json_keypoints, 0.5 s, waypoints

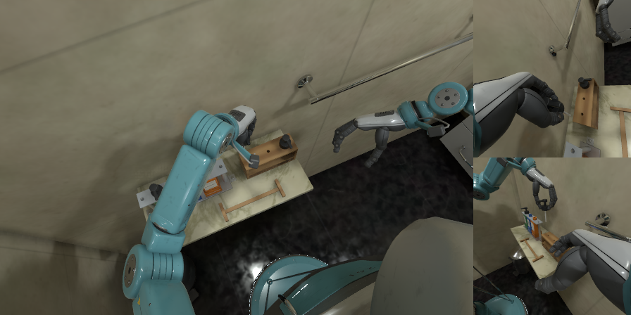R 344 -235 191, -34 55 -77, 85 52 0, 66, tips 15 6 124, 21 87 125, 4 88 125. L 494 -7 236, 1 0 -100, -66 75 -1, 26, tips 15 -26 124, 21 -67 125, 4 -68 125. Base. Camera 192 111 859, 39 -11 -92, -44 -90 -7
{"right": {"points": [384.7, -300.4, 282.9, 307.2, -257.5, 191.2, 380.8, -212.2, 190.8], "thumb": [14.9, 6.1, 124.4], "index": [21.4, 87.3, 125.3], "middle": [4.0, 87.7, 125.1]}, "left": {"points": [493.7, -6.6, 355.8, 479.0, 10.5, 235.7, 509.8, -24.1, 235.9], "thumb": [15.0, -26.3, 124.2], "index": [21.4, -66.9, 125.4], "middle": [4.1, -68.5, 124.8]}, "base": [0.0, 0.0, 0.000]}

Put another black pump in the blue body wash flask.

{"right": {"points": [384.7, -300.6, 282.9, 307.1, -257.8, 191.2, 380.7, -212.5, 190.8], "thumb": [14.9, 5.9, 124.3], "index": [21.3, 87.1, 125.2], "middle": [4.0, 87.9, 125.1]}, "left": {"points": [499.0, 113.0, 360.3, 488.2, 124.6, 240.3, 509.4, 101.2, 240.3], "thumb": [16.1, -41.1, 120.2], "index": [21.0, -56.1, 122.3], "middle": [4.5, -63.9, 123.8]}, "base": [0.2, 0.2, 0.000]}
